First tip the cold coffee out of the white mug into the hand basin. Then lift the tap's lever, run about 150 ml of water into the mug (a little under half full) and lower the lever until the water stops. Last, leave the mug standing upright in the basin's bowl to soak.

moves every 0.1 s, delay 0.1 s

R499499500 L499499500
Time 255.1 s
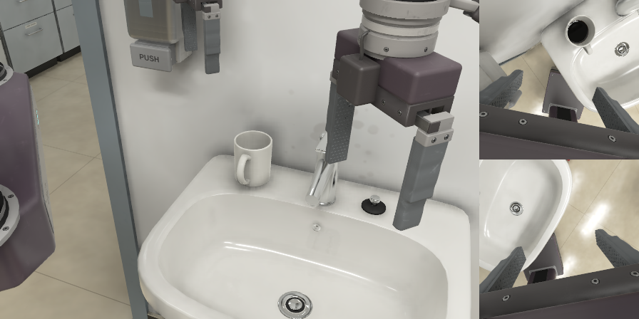C534 R535576342500600500538500408110e472495335 L484583451500600500538500408110e429490431

L506500497502500498500
L518502492504500495500
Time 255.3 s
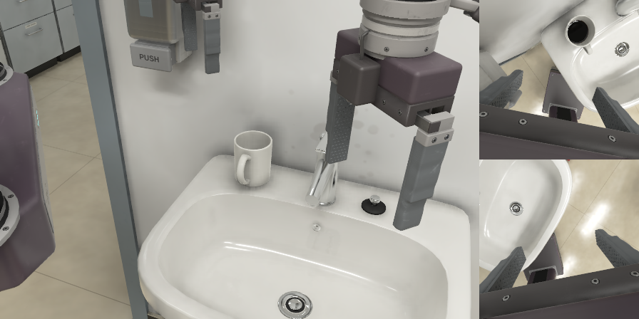C534 R535576342500600500538500408110e472495335 L485583451500600500538500408110e429490430

L530504486507499491500
L540506483509497488500
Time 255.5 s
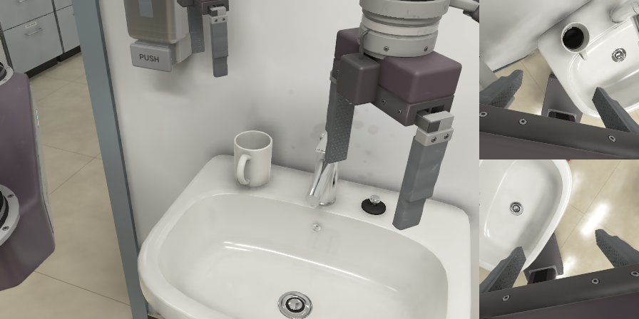C534 R535576342500600500538500408110e472495335 L490584449505600504539502408110e430491429

L543509480510495486500
L541512480509494486500
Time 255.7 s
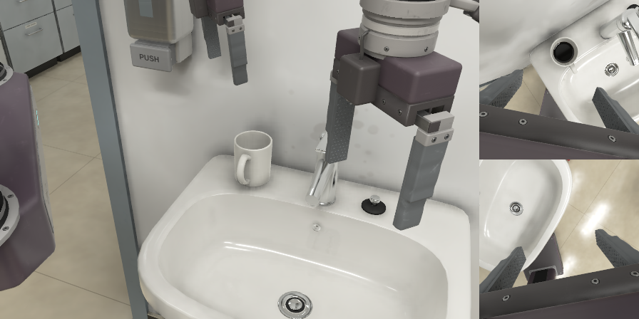C534 R535576342500600500538500408110e472495335 L499585445514598512542505409110e432492426

L534516482508492487500
L526521485508491488500
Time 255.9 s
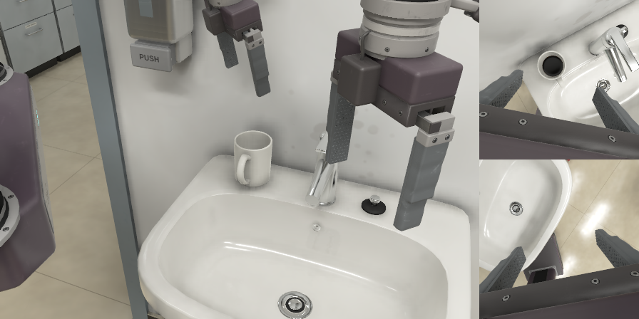C534 R535576342500600500538500408110e472495335 L509589439524595521549507413110e436494421

L516523488507492489500
L507522491505492490500
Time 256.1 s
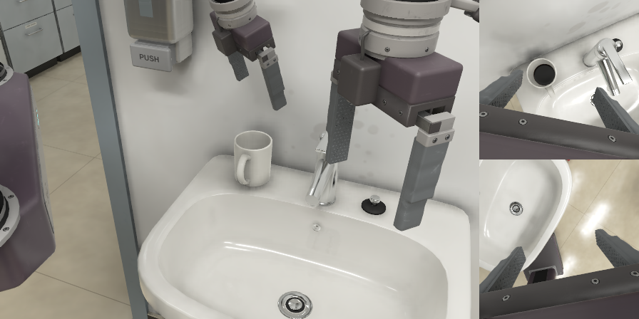C534 R535576342500600500538500408110e472495335 L512593437528592526553508416110e438496419

L499521495504492491500
L495520498504493493500
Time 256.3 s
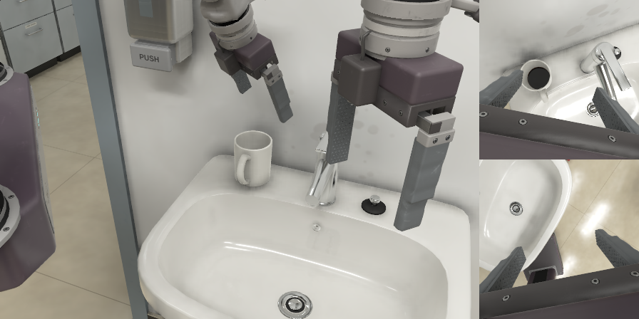C534 R535576342500600500538500408110e472495335 L513600435533589532560506420110e441498415

L493518500504492494500
L491517502504492494500
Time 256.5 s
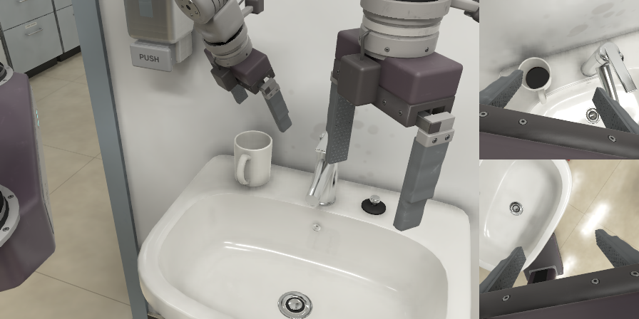C534 R535576342500600500538500408110e472495335 L513603435535587535563506423110e442499414

L489516504504491493500
L488517505504490493500
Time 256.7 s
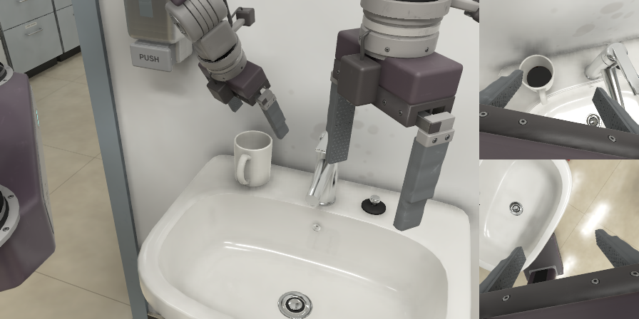C534 R535576342500600500538500408110e472495335 L511607436536584540568505427110e443501412

L487518507505489493500
L486520509505487493500
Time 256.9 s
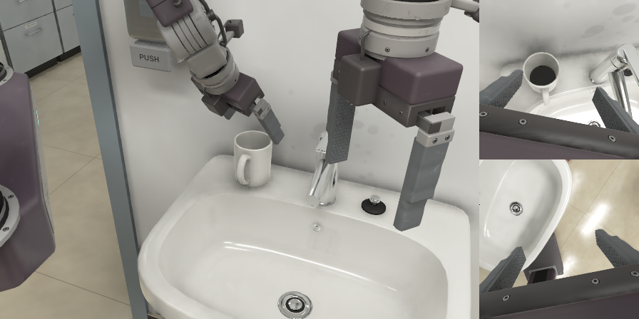C534 R535576342500600500538500408110e472495335 L508611437537581546574504433110e445503411

L488519510505487493500
L491516511505488493500
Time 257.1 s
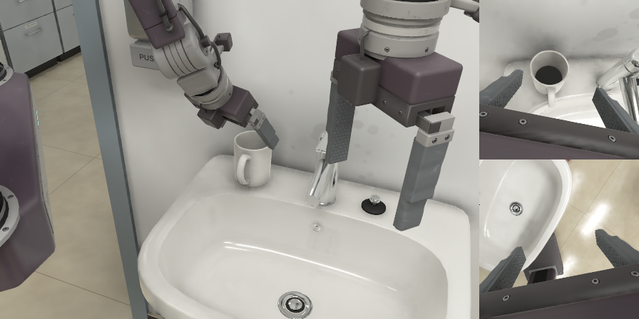C534 R535576342500600500538500408110e472495335 L505615439536577552580503440110e448506409

L495513511504491495500
L498512510502495497500
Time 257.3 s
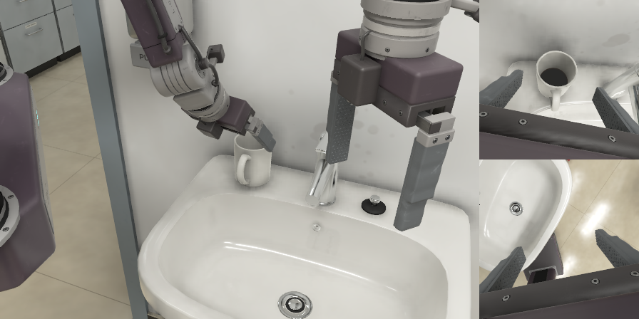C534 R535576342500600500538500408110e472495335 L504619441535573558585501447110e451511407

L499508507
L500503503
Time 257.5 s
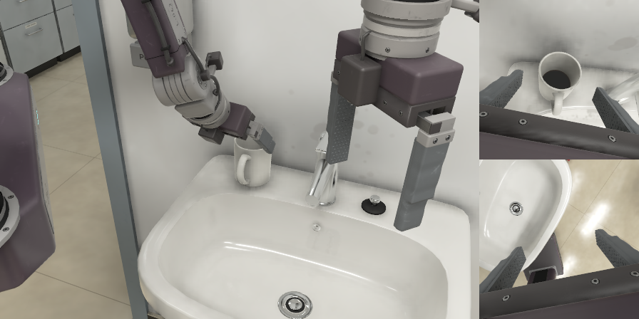C534 R535576342500600500538500408110e472495335 L504621443535572560586500450110e453514407

L499500501
hold
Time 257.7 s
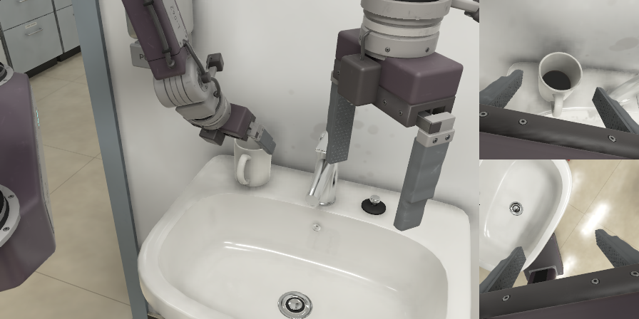C534 R535576342500600500538500408110e472495335 L505622443535572560586500450110e453515407

hold
hold
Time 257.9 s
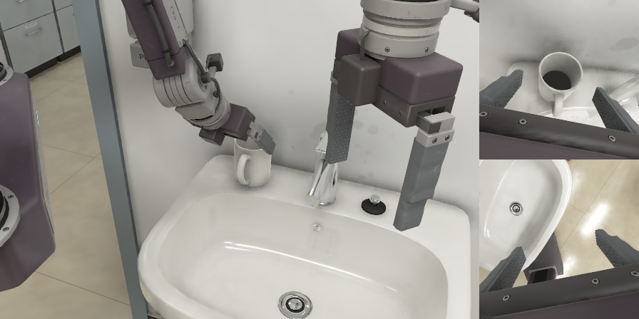C534 R535576342500600500538500408110e472495335 L504622443535572560586500450110e453515407

hold
L498498501
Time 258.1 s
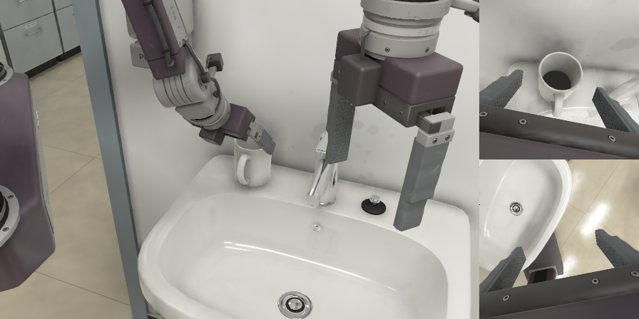C534 R535576342500600500538500408110e472495335 L504622443535572560586500450110e453515407

hold
hold
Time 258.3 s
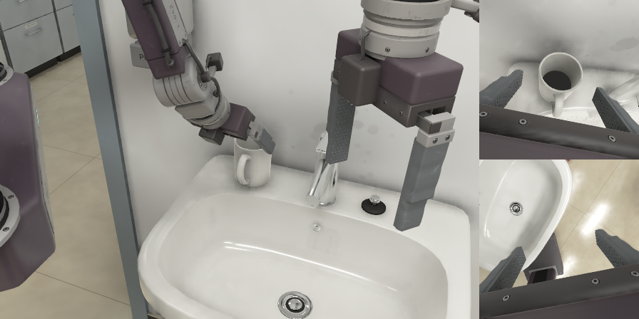C534 R535576342500600500538500408110e472495335 L504621444535572560586500449110e453515407

L500501502
L504509508
